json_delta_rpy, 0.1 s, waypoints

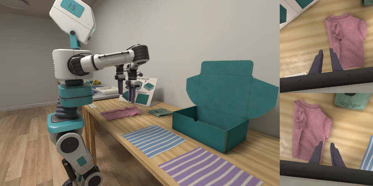R 412 -117 132, -1 11 -99, 6 -99 -11, 28. L 426 110 152, 0 0 -100, -6 -100 0, 24. Base. Camera -98 -1043 405, 52 83 -20, 84 -54 0

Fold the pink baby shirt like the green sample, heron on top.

{"right": {"position": {"x": 2.3, "y": -3.8, "z": 0.0}, "rotation": {"roll": 0.8, "pitch": -0.1, "yaw": -0.3}}, "left": {"position": {"x": 10.0, "y": -12.3, "z": -10.0}, "rotation": {"roll": 0.0, "pitch": 0.0, "yaw": -6.1}}, "base": {"forward": -0.2, "left": -0.1, "turn_left": 0.0}}
